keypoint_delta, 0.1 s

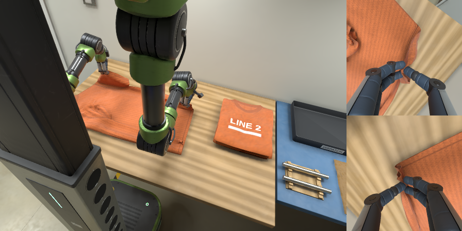R 122 778 842, 4 99 9, -59 10 -80, 0, tips 0 -5 142, 12 7 144, -12 6 144. L -338 701 995, 3 99 10, -1 -10 99, 0, tips 0 7 142, 12 -6 144, -12 -7 144. Base. Camera 843, 4 72 69, 100 -6 0

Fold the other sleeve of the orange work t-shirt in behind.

R499497497502499505502499505t500514493i500489494m500488495 L498496495502500504502500504t500486493i500511495m500511495
